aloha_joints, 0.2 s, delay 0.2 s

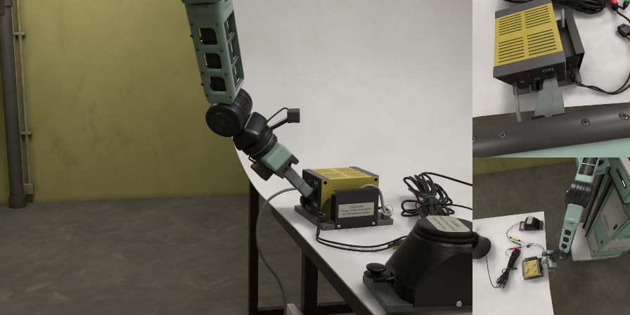R joints -66 89 -2 61 -84 36 -46, 625 424 70, 69 7 -72, 10 -100 0, 0. Torso joints 914. Camera 310 -591 326, 17 97 -18, 99 -17 0
[-1.145, 1.548, -0.029, 1.068, -1.458, 0.628, -0.803, 0.00, 0.914]

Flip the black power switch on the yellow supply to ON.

[-1.131, 1.544, -0.029, 1.060, -1.454, 0.623, -0.824, 0.00, 0.914]
